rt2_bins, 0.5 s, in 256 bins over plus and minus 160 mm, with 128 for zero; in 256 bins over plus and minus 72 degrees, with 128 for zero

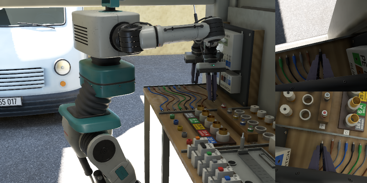R 506 -164 43, -8 -22 -97, -94 33 0, 10. L 618 120 45, 9 20 -98, 91 -41 0, 10. Base. Camera -511 -1349 540, 44 85 -29, 88 -47 -1

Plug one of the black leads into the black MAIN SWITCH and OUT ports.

0 131 154 166 131 127 182 254 112 110 181 107 131 74 254 128 128 128
